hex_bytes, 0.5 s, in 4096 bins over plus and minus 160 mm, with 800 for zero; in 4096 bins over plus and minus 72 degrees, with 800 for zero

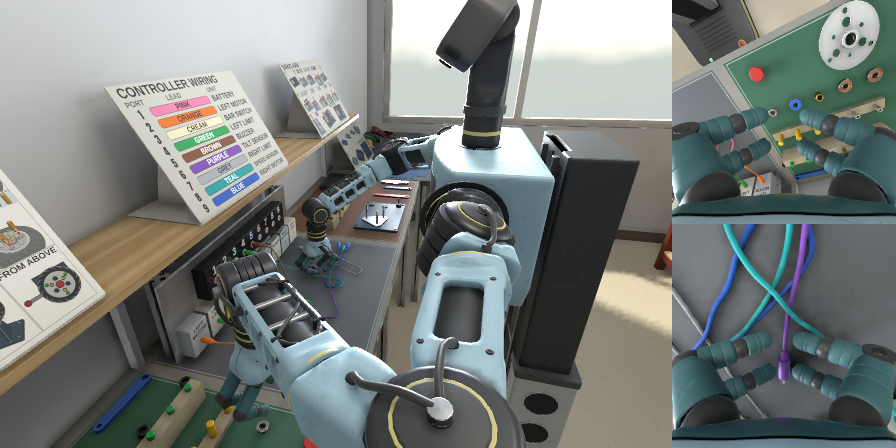R -84 663 1002, -3 100 3, -85 -1 -53, 18, tips 19 -18 108, 19 16 107, -19 16 107, -19 -16 107. L -121 489 390, 0 100 0, -64 0 -77, 26, tips 19 21 109, 19 -21 109, -19 -21 109, -19 21 109. Base. Camera 660, -2 44 90, 100 4 0

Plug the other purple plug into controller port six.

8667FD803800800800CE9800800800800800800800800800800800800800800800800800800C33800800800800800800800800800800800800800800800
